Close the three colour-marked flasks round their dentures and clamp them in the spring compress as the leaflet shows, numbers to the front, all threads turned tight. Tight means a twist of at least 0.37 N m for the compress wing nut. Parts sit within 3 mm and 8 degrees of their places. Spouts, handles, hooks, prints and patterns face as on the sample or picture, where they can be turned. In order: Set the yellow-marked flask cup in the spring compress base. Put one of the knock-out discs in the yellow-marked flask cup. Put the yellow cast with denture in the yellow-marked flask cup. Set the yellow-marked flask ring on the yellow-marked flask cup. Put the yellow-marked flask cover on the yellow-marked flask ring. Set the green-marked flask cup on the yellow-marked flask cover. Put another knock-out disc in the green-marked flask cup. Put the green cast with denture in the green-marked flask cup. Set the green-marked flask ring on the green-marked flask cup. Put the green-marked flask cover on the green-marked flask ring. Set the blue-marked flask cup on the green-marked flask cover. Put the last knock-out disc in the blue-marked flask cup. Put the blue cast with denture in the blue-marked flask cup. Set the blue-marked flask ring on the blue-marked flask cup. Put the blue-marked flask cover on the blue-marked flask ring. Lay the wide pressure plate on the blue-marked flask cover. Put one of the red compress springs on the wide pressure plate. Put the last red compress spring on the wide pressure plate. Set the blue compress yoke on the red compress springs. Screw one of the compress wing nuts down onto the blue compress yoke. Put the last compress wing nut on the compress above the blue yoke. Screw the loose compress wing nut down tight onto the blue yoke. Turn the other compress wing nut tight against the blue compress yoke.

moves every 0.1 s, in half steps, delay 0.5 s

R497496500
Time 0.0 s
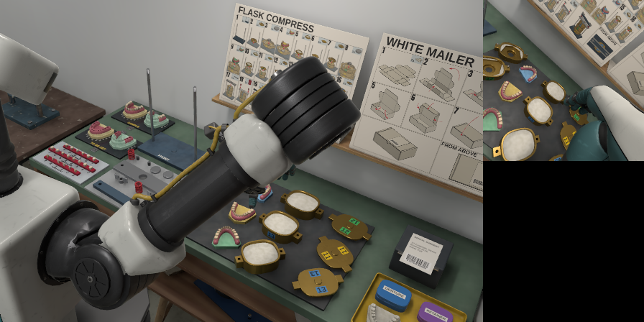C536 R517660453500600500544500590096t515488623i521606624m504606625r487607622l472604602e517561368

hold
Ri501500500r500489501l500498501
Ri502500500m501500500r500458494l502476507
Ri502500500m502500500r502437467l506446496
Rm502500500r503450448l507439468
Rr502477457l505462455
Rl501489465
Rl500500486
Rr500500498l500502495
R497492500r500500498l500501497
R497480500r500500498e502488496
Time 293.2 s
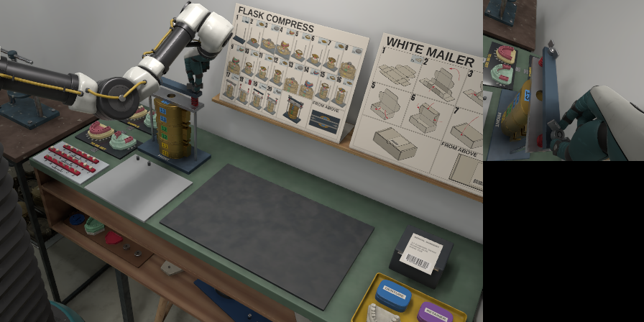C536 R471654559500600500452500588007t515531625i515561625m507545563r490543556l478542551e429628487

R530498449m499500505r500499505l500500503
R506496440m500499504
R474496446i500499500m500499503r500500504l500500502
R449496463i500497500
R438498494i500496500
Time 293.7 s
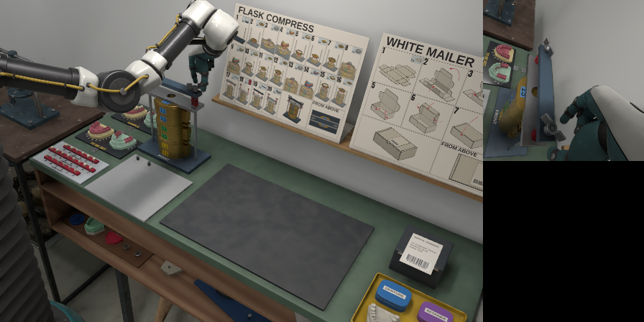C536 R475653559500600500452500588024t515520624i516573625m507544568r490541560l478540554e430624490

R440498520i501496500l501500501
R461500547
R489498558
R521500553i500503501l500499501
R542498535i500505501
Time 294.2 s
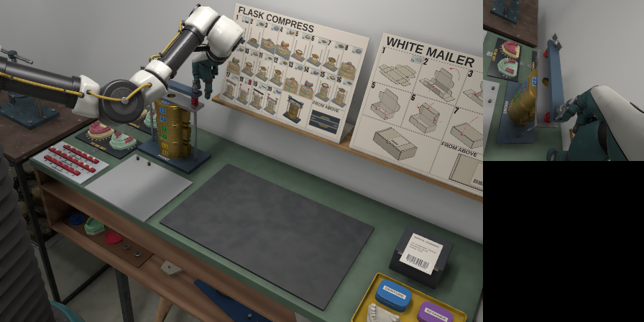C536 R476653549501600500452500588026t515519625i514577625m506543574r490540566l478540558e434626476

R551498504i499505501
R548498475i499505500
R528498450
R503496440
R470496448i499497500
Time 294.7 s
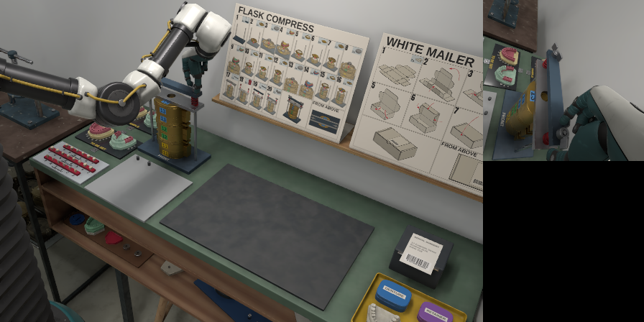C536 R470653557500600500452500588023t515519625i516570625m506543574r490540566l479539559e430628484

R449496466i500495500
R437496496i501493500
R439498523i502493500
R459498548
R487500559
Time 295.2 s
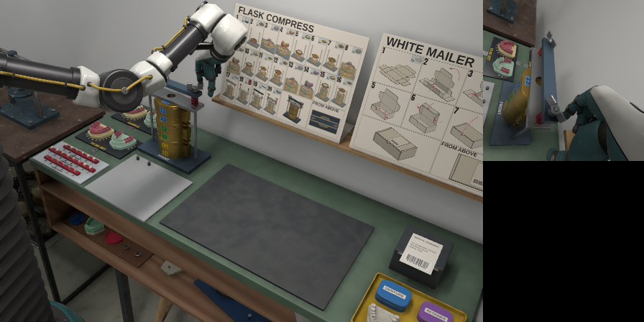C536 R479653552500600500452500588028t515519625i515580626m506543574r490540566l478539560e433623484

R521498553i500504500
R542500535i500506500
R550498502i499507500
R546498472i499506500
R524496448i499503500
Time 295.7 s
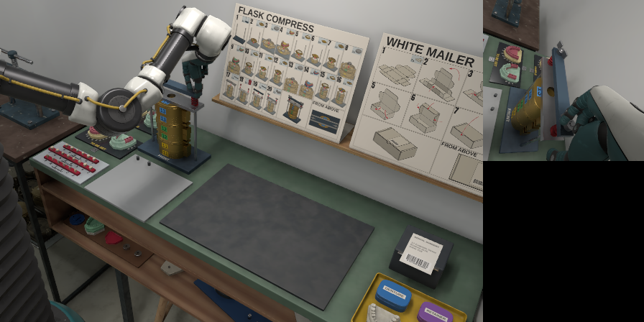C536 R469653551500600500452500588022t515519625i515569625m506543574r490540566l478539560e432629476

R500494439i499500500
R469496449i499497500
R445496468i500494500
R433498498i501493500
R438498526i502493500
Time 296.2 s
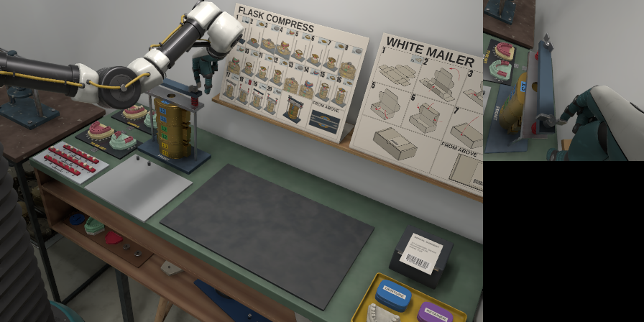C536 R478654557500600500451500587026t515519625i516577625m506543574r490540566l478539560e431622490

R463500551
R493498561
R524498551i500503501
R542498531i499505501
R548498499i499507501
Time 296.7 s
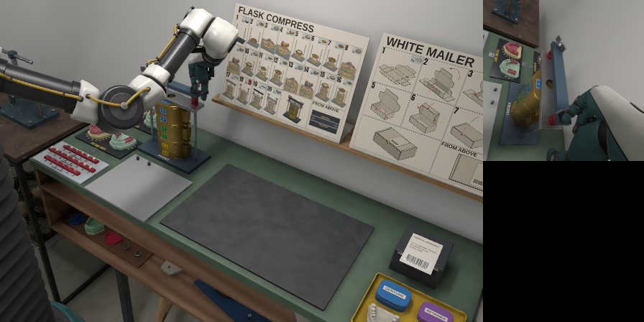C536 R473653548501600500452500588025t515519625i514574625m506543574r490540566l478539560e434627473

R543498471i499505500
R522498447i499503500
R496496439i499500499
R465496451i499497499
R445496471i500494499
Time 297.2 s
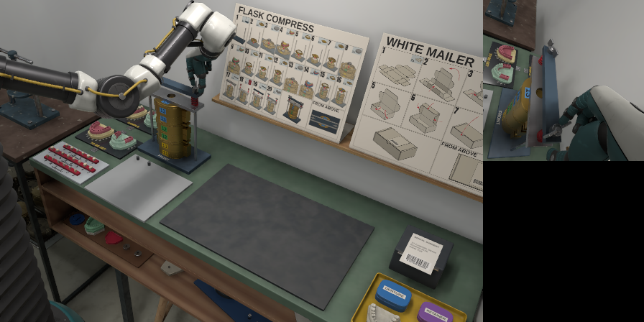C536 R473654558500600500452500588023t515519625i516571626m506543574r490540566l478539560e430625488

R436496502i501493500
R441498529i502494500
R464498552
R493500561
R526500550i500504501
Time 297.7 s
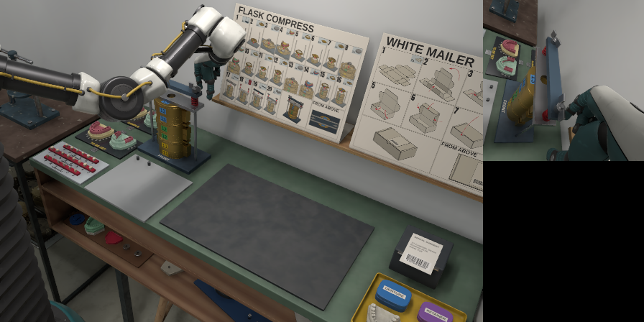C536 R478654549501600500452500588028t515519625i513580625m506543574r490540566l478539560e433625479

R544500529i499506501
R547498497i499508501
R541498471i498506501
R523496458i498502500
R505494462
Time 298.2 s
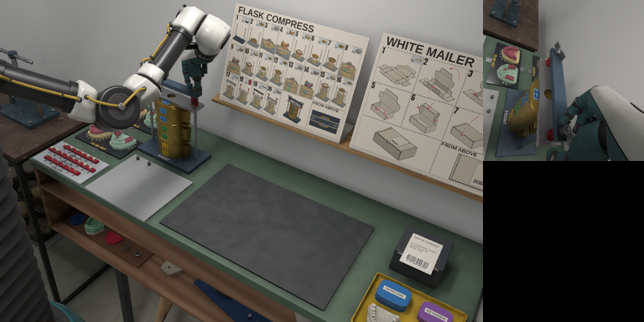C536 R470654555500600500452500588022t515519625i516569624m506543574r490540566l478539560e431629481

R495488477i499493499
R494482490i500489499
R495480496i502486499
Ri502485499
R495486496i502484499
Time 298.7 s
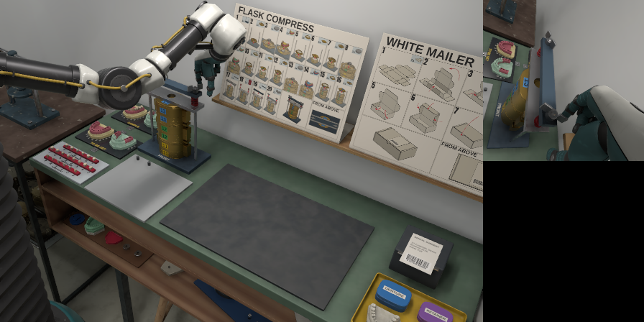C536 R479654555500600500451500587029t515519625i515582626m506543574r490540566l478539560e431622488

Ri502484499
Ri503483498
Ri503484498
Ri502484497
Ri502484497
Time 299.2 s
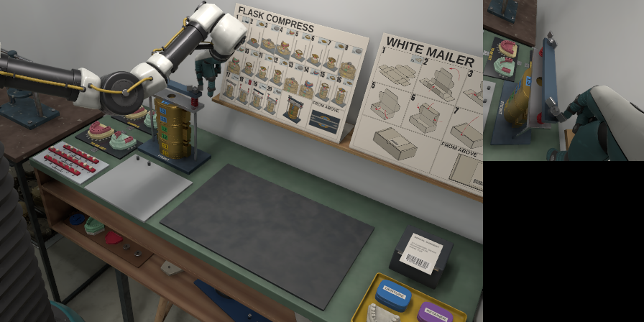C536 R479653553500600500452500588029t515519625i513582626m506543574r490540566l478539560e432623485

hold
R496490493
hold
Ri501487497
Ri501487497
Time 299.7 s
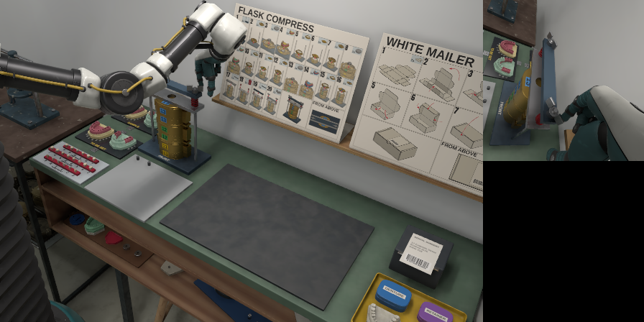C536 R479653553500600500452500588026t515519625i515577626m506543574r490540566l478539560e432623485

hold
hold
Ri501489498
Ri501491498
hold
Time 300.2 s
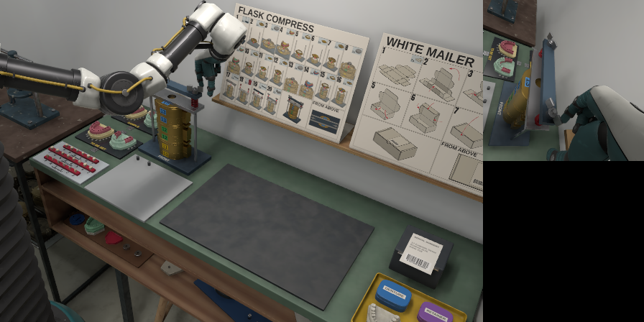C536 R479653553500600500452500588024t515519625i515573625m506543574r490540566l478539560e432623485

Ri501494499
R493490500500504500500i501495499
R493486504498512501500i501496500
R488484507498534501500i501497500
R483488510498556501500t500506500i500499501
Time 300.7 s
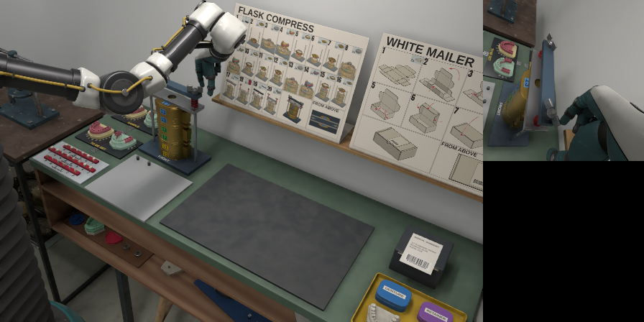C536 R479652553500600500452500588022t515519625i515570625m506543574r490540566l478539560e433623485

R478492511499572503500t501511498i500495499m500500499r500500499l501500499
R478492511500578504500t500505500i499502501m500501500r501500500l501500500
R478492511502582503500i499504501
R478494511502584503500m500500501r500500501
R477498512502584503500
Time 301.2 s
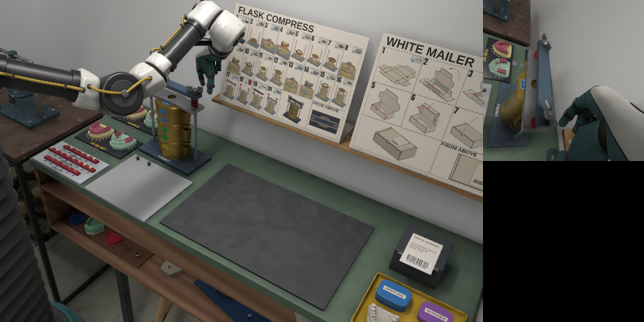C536 R479650553500600499459500591021t515519625i516566624m506543574r490540566l478539560e433624484

R480502513502582503500
R481508511502574503500
R485514509501564502500
R489522505501546502500
R491524501500528500500
